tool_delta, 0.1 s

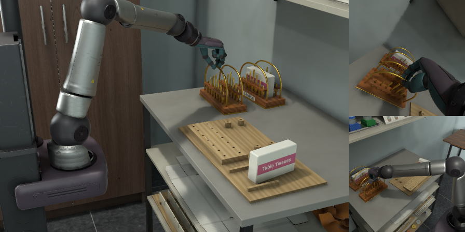R 155 510 1617, 28 96 8, 89 -29 34, 2, tips 15 37 124, 23 54 125, 6 54 125, -10 43 56, -22 41 51. Base. Camera 668, 0 41 91, 100 0 0

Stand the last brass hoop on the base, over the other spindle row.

R500499509500500500498t500503499i500499499m500499499r500500500l500500500
